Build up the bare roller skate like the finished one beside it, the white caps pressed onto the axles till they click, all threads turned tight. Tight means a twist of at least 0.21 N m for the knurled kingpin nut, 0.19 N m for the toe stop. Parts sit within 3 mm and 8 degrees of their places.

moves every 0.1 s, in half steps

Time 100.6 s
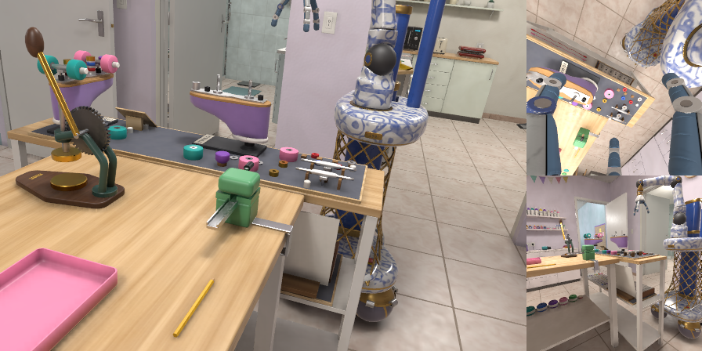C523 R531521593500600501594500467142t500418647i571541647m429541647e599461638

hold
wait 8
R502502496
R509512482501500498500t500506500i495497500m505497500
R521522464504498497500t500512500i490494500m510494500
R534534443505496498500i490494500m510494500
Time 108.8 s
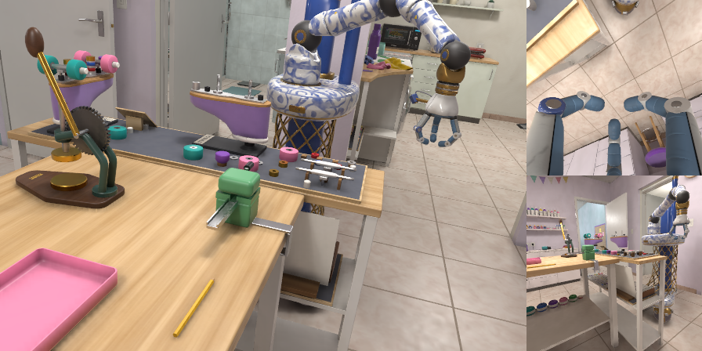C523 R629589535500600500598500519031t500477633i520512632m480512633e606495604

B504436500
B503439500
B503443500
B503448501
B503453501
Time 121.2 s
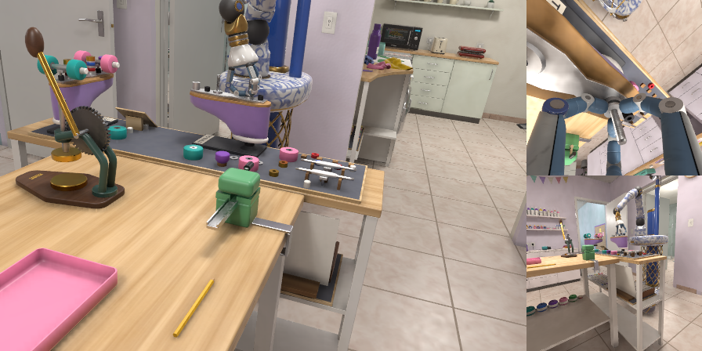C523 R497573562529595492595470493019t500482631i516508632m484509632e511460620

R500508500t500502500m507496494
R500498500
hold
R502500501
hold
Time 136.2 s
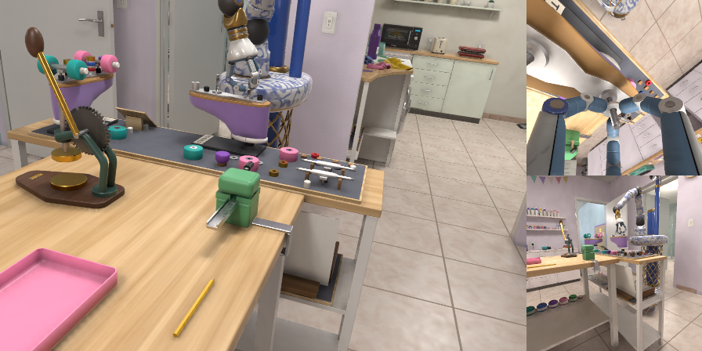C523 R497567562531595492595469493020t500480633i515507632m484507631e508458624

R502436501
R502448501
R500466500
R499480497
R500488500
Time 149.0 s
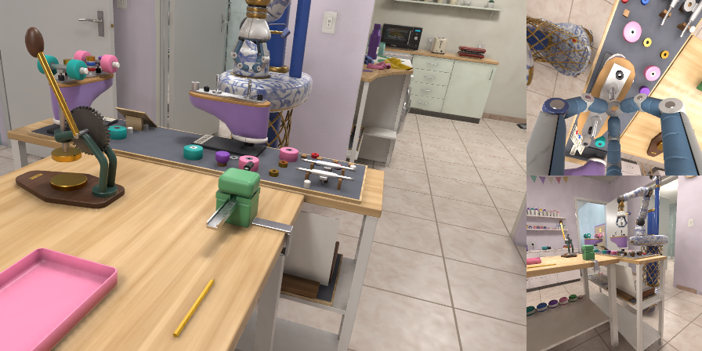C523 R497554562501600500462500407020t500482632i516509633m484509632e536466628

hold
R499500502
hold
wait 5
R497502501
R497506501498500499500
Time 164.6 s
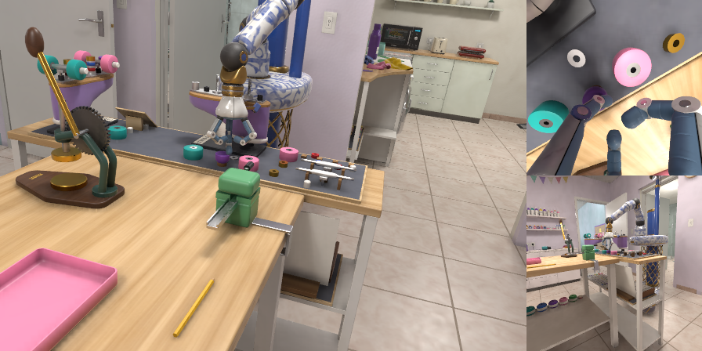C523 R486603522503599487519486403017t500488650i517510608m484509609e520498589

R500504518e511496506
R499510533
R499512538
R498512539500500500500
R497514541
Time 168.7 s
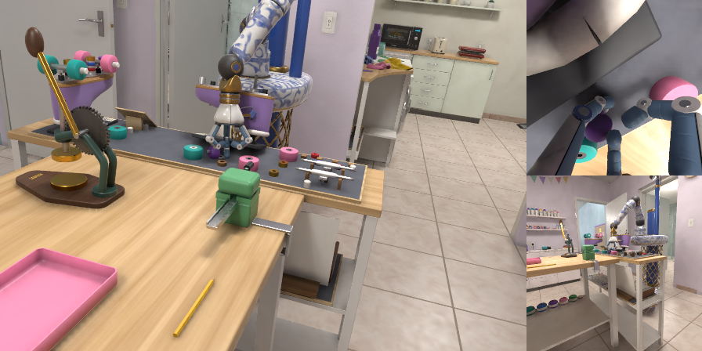C523 R484613539504598483518483403014t500492649i517509608m484509609e518492592

hold
hold
hold
R499478502
R501450503
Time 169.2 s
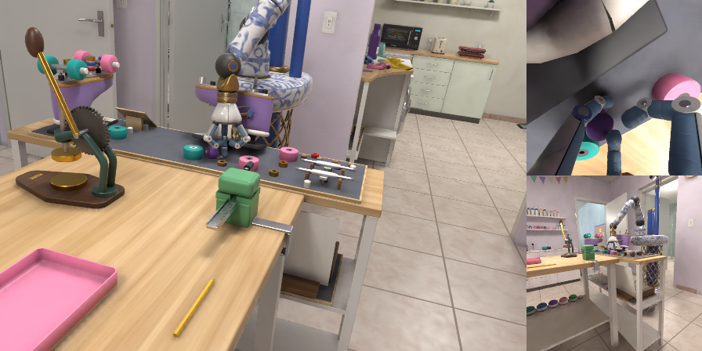C523 R483611539504598483519482404016t500489650i517509608m484509609e518491592

R504424505
R503410508e509444543
R500400509e511444548
R498394508e509444552
R497396510e505448552
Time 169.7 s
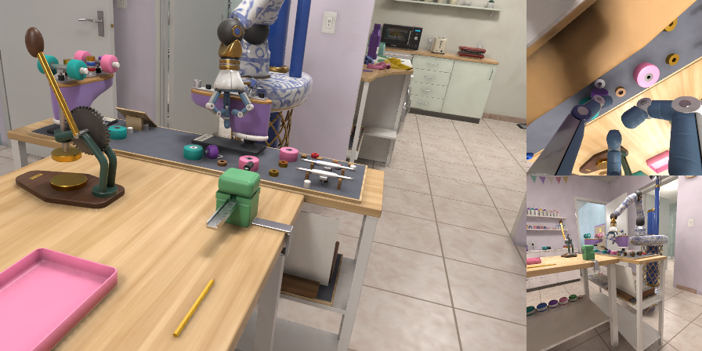C523 R483588540504598481518480404017t500488650i517509608m484509609e520477603

R499500502498498499500
R497490501
hold
hold
hold
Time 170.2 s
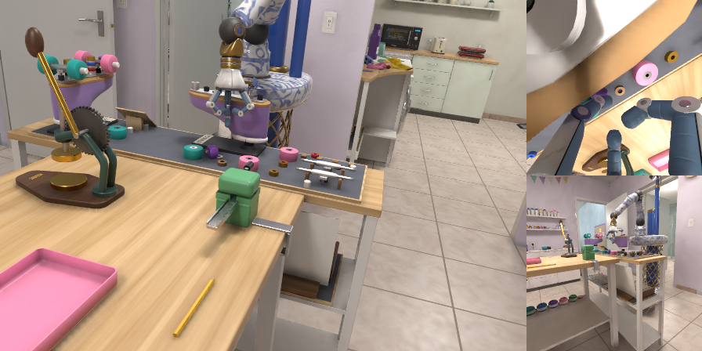C523 R483588540503598481518481404017t500488650i517509608m484509609e521477603

hold
Rt500491502i502501509m497502509
Rt500469505i515509529m484509529
Rt500446501i538522538m462522538
Rt500441494i547527529m453527529
Rt500455492i541524512m459524512
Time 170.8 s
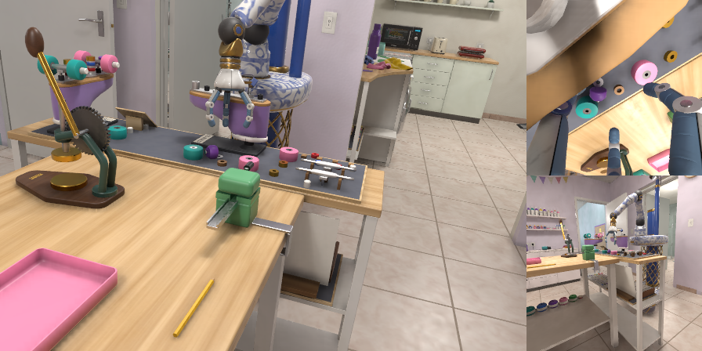C523 R483588539504598481519480404112t500436652i555532648m445532648e520477603

Ri524514500m476514500
Rt500485494
Rt500489495
Rt500491495
Rt500492496
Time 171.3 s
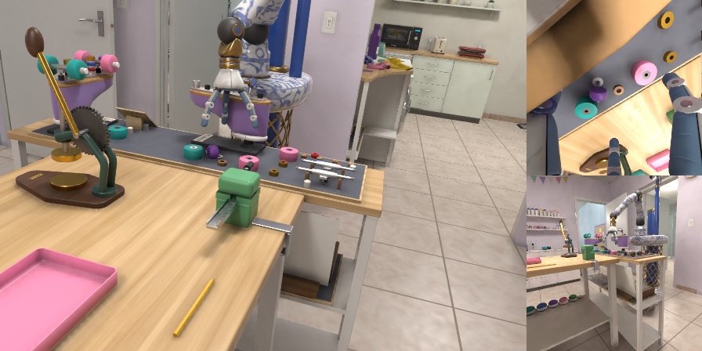C523 R483588540505598480519479404142t500420647i571541647m429541647e520477603

Rt500492496
Rt500495496i499499500m501499500
R498494504501492503500t500504499i494497500m506497500
R495492502502480505500t500511499i490494500m510494500
R492490498503468506500t500511500i490494500m510495500
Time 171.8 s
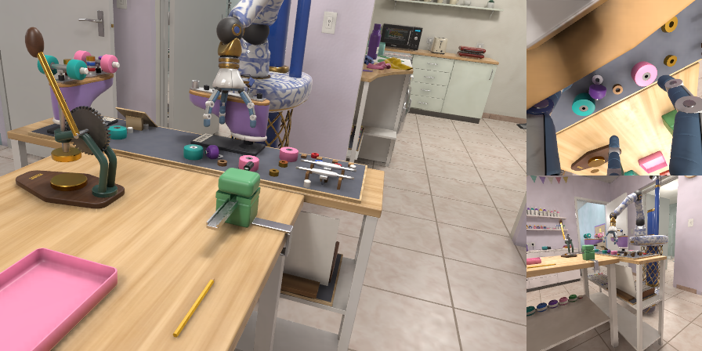C523 R483588539505598480531480407129t500429647i563537647m437537647e519477603

R491488495504458509500t500508499i490494499m509495499
R490490497503446511500t500505500i490494500m509495500
R490494497502438510500t500504500i490494500m509494500e483500493
R490496493500438509500t500505500i489494500m510494500e483502493
R493500492503438508500t500506500i490494500m510494500
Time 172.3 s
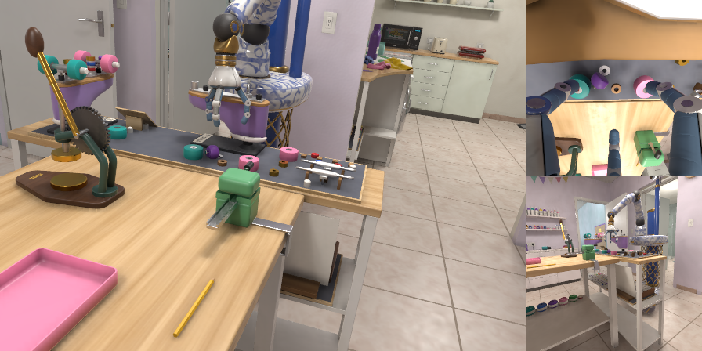C523 R480586538505599487575488435101t500437647i549528647m450529647e515477601

R494502495503436508500t500508500i490494500m510494500
R495504497503438508500t500508500i490494498m510494500
R495504497503438508500t500508500i490494494m510494496
R495506497503438508500t500508500i490494491m510494492e488506492
R495508497503438508500t500509500i489494488m510494489
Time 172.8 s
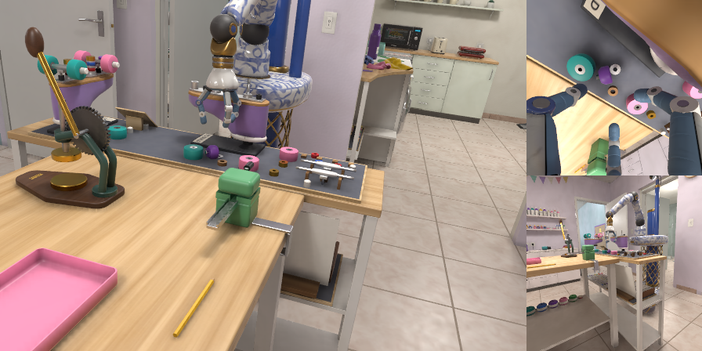C523 R479588537504600492599495490069t500449647i533519640m466519642e510478599

R496512500503438506500t500510497i489494491m510494489
R495514502503438506500t500512493i490495495m510495493
R495516502503438506500t500512489i493496498m509495496
R496518503503438504500t500512489m502499499e488508492
R497520505503438504500t500510492m504498499e488508492
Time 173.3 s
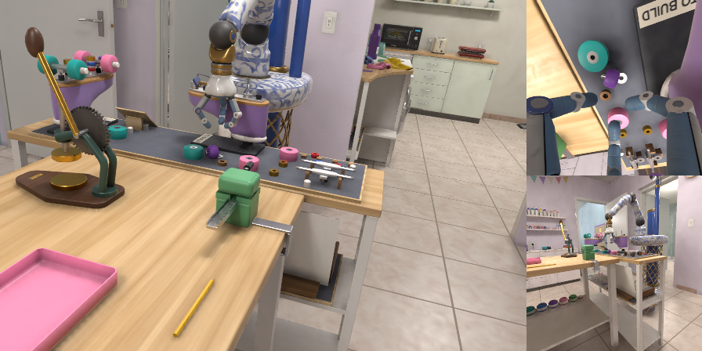C523 R477592538502600497587499549039t500468635i521512633m477513633e505480597

R496522507503438504500t500508496m502499500e471502494
R495524509503438504500t500506499e454498497
R497526510503442504500t500499502i498499499m501499499e451498499
R501526512504446502500t500496502i495497498m504498498e454502498
R502526514502454501500t500503499i499500500m501500500e461504498
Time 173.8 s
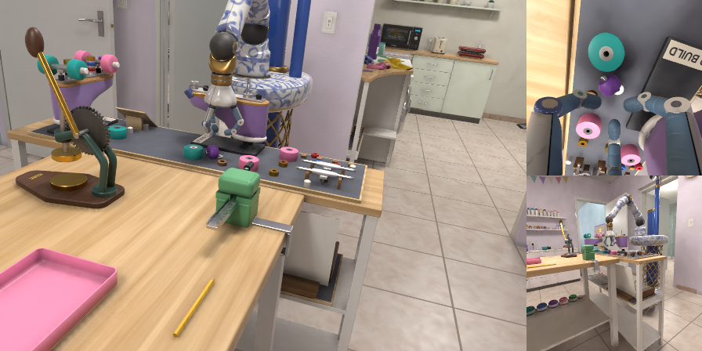C523 R477599540500600501548499588033t500471634i519511632m480511632e494480596

R500524513502464501500i501501501m500500501e467504499
R500520509502474501500e471506499
R499518506500484500500e479506498
R500514504e486504497
R501510503500498500500e490504497
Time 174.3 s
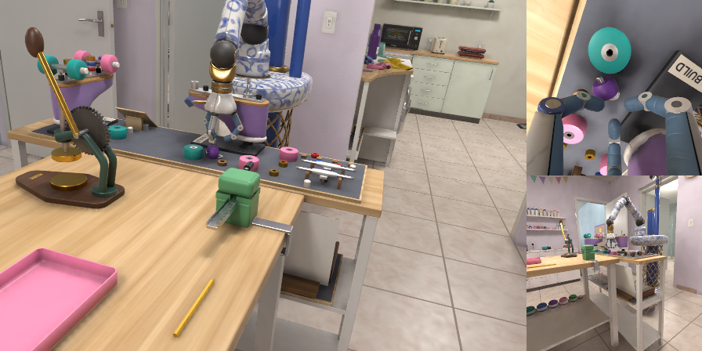C523 R477604542499600501531499595031t500477632i520512633m480512633e487482595

Re494504499
hold
hold
hold
hold
R501500498498504499500
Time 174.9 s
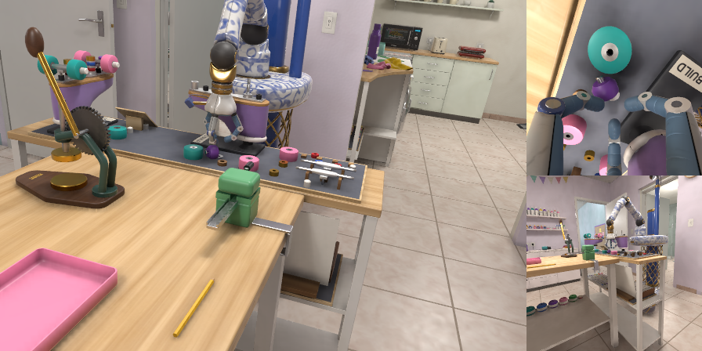C523 R477605542499600501531499595031t500477632i520512633m480512633e487482595

Re492498503
R500500500498502499500
R500500500
hold
hold
hold
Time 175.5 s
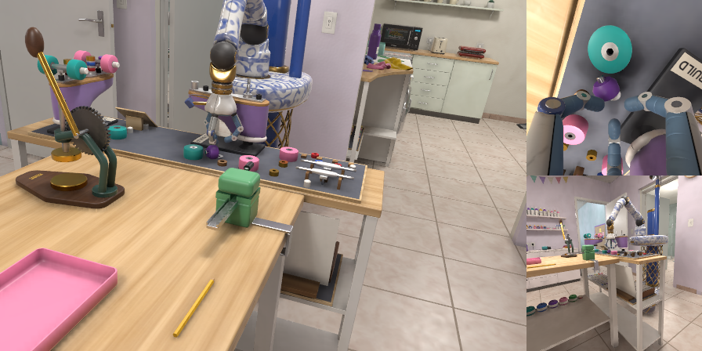C523 R477605542500600500533500595031t500477632i520512633m480512633e485482595

R500488500
R500478500e494486511
R499474502e489484512
R500476500e491486513
R500486500e495492509
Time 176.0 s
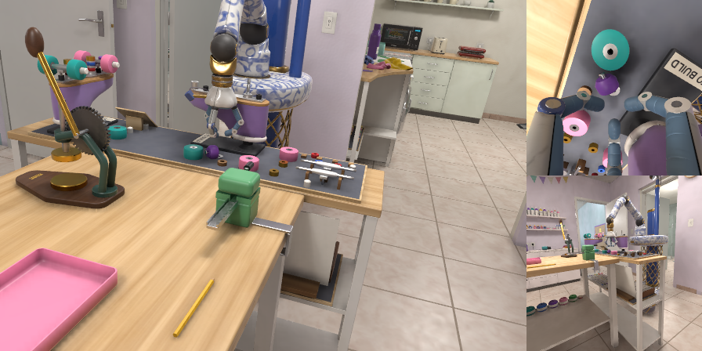C523 R477600542500600500533500594031t500477632i520512633m480512633e484479598

R502494501500500500500
hold
hold
Rt500504501i498498501m502499501
Rt500502503i499499501m501499501
Rt500505500i499499501
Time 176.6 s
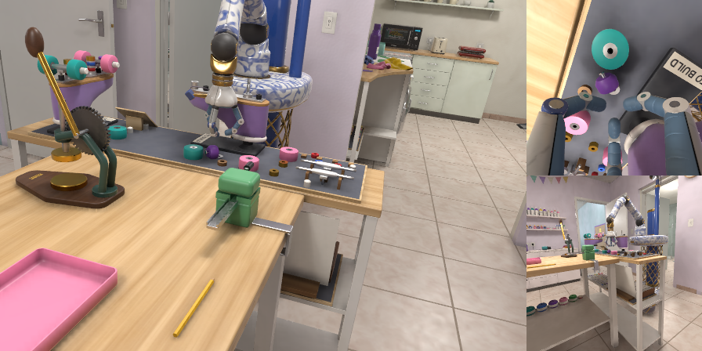C523 R477599542500600500533500594027t500479634i519511634m481511634e484478598

Rt500507498i501500502m499500502
hold
Rt500507497i501501502m499501502
Rt500507497i501501502m499501502
Rt500507497m499501502
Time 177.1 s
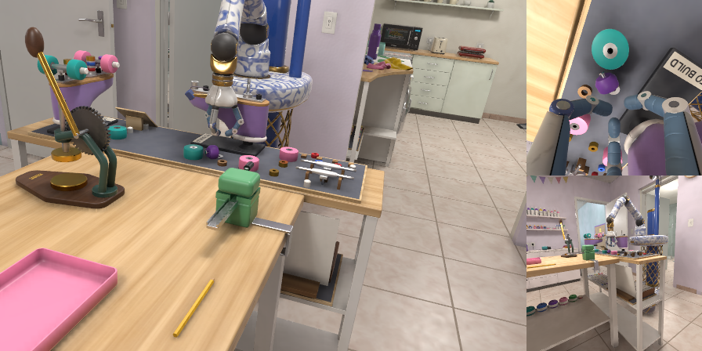C523 R477599542500600500533500594023t500489630i521512636m479512636e484478598

Rt500507497i501501502m498501502
Rt500507497i501501502
Rt500507496i502501502m498501502
Rt500506496
R498498499500502500500t500506496i502501502
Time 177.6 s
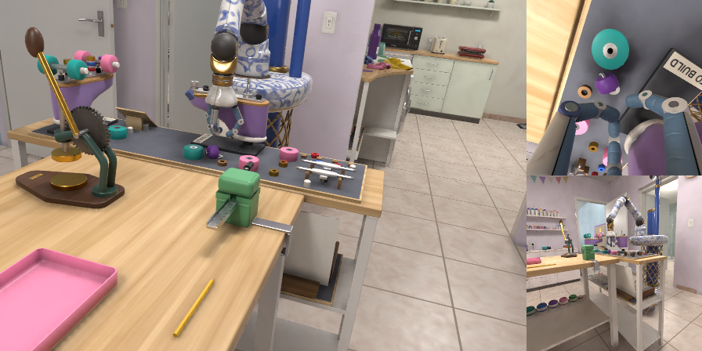C523 R477599542500600500533500594020t500499625i523513639m477513639e484478598

R497496492500514500500t500506496m498501502e494502499
R496492487500526500500t500506495
R495490484501540498500t500506495i502501501
R496488482501550498500t500506495i502501501m498501501
R494488481498558499500t500506495m498501502
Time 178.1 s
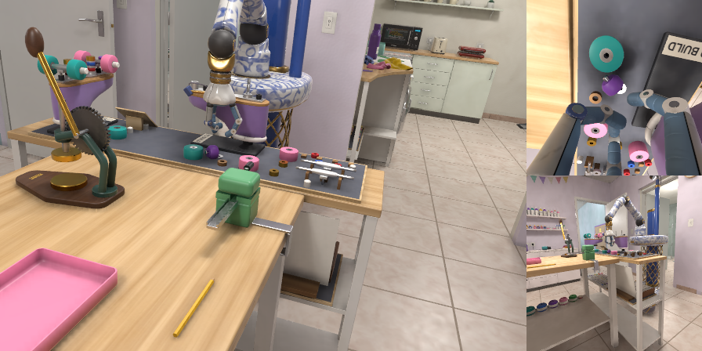C523 R476597538501600500563499577029t500509618i525515641m475514641e484479597

R494490486501562498500t500505495i501501502
R497490489501564498500t500505494i501501501
R498490490501566498500t500505494i501501501m498501501
R497490494501566498500t500505495i502501501m498501501
R497492496501564498500t500505495m498501501
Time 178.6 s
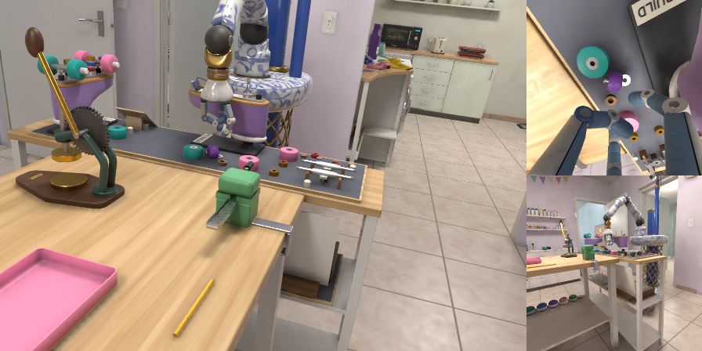C523 R475594535502600500597498525037t500516609i527516643m472516643e488480596

R498492499501564498500t500505494m499501501
R500492500501564498500t500504494i501501501m499501501
R499494502501566498500t500504494m499501501
R499496502501566498500t500504494i501501501m499501501
R498496504501564498500t500504493i501500501m499501501
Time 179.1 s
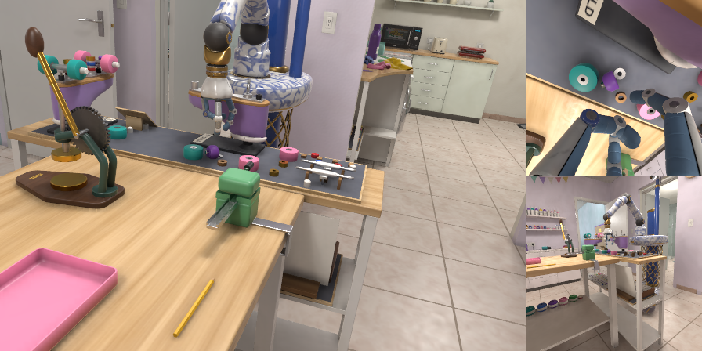C523 R475593535503600499593496462044t500523600i529517644m470517644e492479597

R500496504501564498500i501500501m499501501e522498500
R500496504501566498500t500502496i501500501m499501501
R500496504500564496500i501501501m498501501
R500498504500564496500i501501501
R501498507502566496500t500501500i502501501m498500501
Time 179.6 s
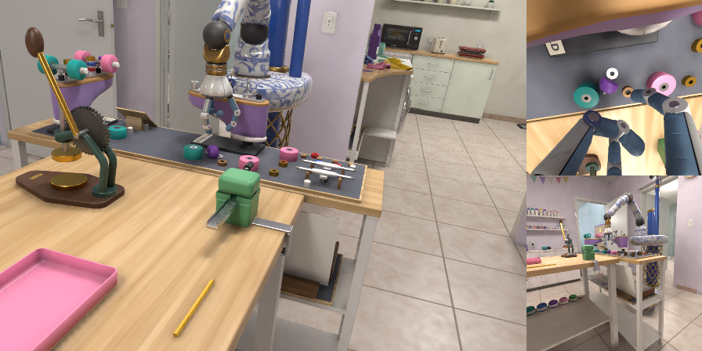C523 R475592537505600497552495415049t500526595i531518645m468519646e497479597

R501498507502566496500t500501501m499500501
R501498507502564496500i502501501e522502500
R501500507502564496500t500501502
R501500507502564496500
R501500507503564495500t500501502
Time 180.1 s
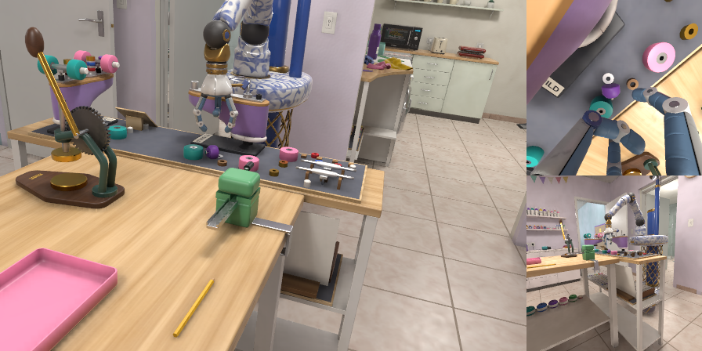C523 R475592539506600495492496400052t500527598i533519646m467519647e502479597

R501502507503564495500t500501502
R501502507503566495500t500501503
R500502509501564494500t500501503e520502501
R502504510500560496500t500500503
R503506508502556496500t500500502
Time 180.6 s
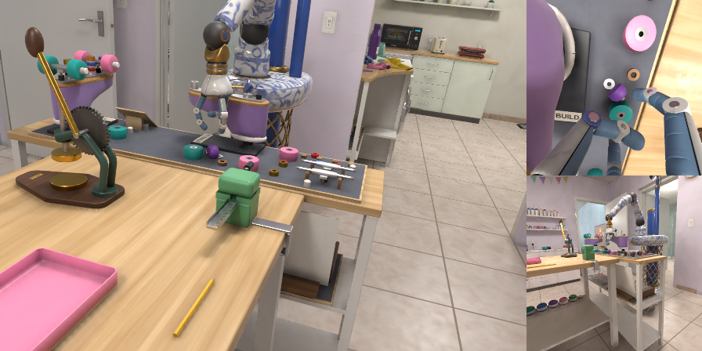C523 R476593541507600493436499423053t500528602i533519646m467519647e507479598

R502506505502546496500
R501506503502536496500t500500499
R501508503501526498500
R502512501501514498500
R500512500501506498500t500500501
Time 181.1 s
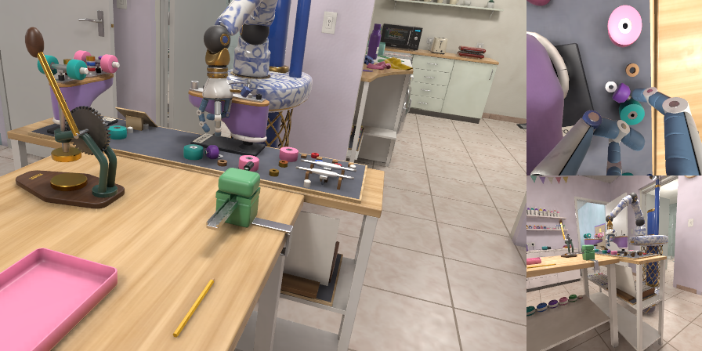C523 R476595542507599493418502443053t500528601i533519646m467519647e509481597

R500508500
hold
R500500500
Rt500500499
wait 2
R501522498499500502500t500500501
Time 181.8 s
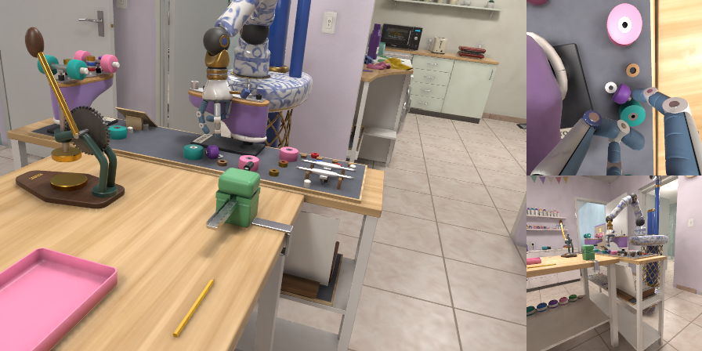C523 R476596542507599493418502443053t500528602i533519646m467519647e509482596

R500546496t500500501
R500554496497500501500
R502550496
R501536498
R501524498
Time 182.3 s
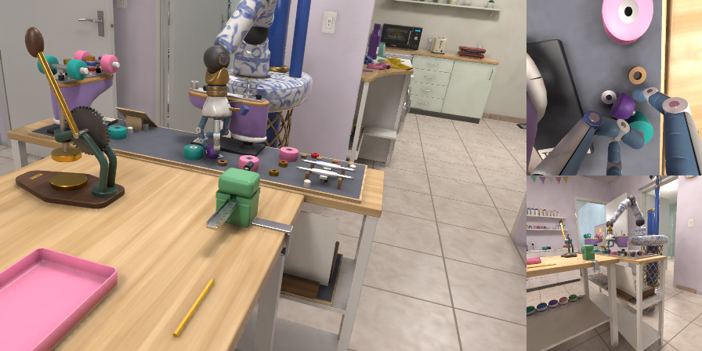C523 R476609540507599491418501443053t500528603i533519646m467519647e507488591

R500514500
R500506500
R500502500
hold
hold
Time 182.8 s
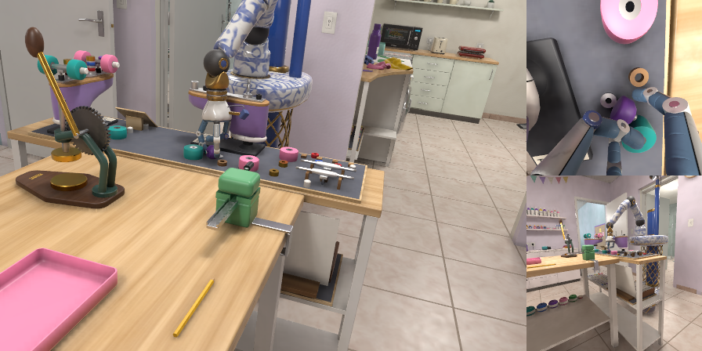C523 R476611540507599491418500443053t500528603i533519646m467519647e506490590

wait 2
Ri494497501m506497501
hold
Ri494496500m507496500
Ri493496499m508496499
Ri493496499m507496499
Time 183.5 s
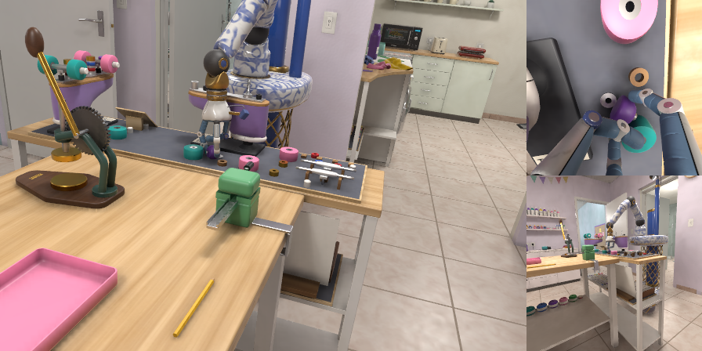C523 R476611540507599491418500443044t500528603i528515647m473515647e506490590

Rm508496499
Ri493497499m509496498
Rm511497497
Rm512497496
Rm513498496
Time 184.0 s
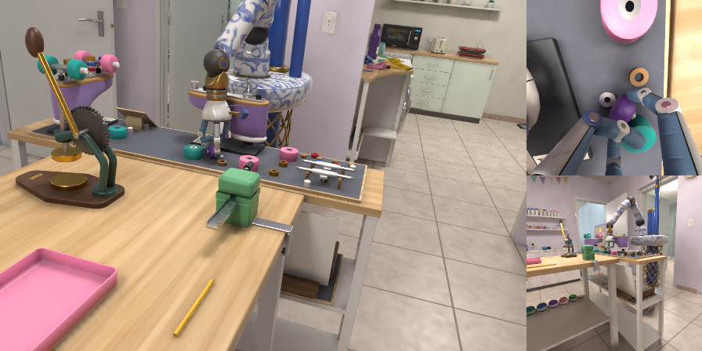C523 R476611540507599491418500443042t500528603i528513648m476512647e506490590

Rm513499496
hold
R500500500
R500496500
R500482500e512494506
